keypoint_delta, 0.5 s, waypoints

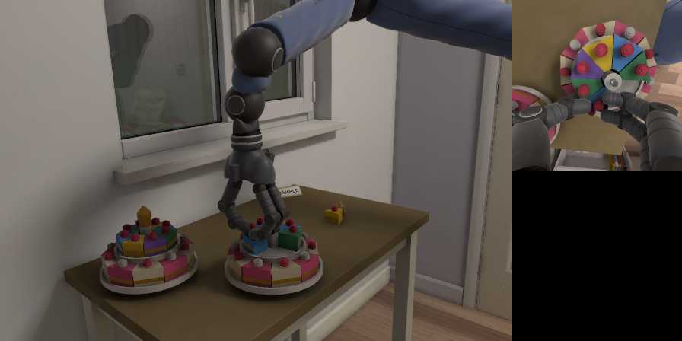R -21 335 786, 1 100 -1, 79 -1 -62, 14, tips 0 -20 159, 15 17 160, -15 17 160. Base. Camera 441, -1 25 97, 100 4 0

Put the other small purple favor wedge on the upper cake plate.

R500487502496500503504500497t500499500i500503500m500503500 B500500500
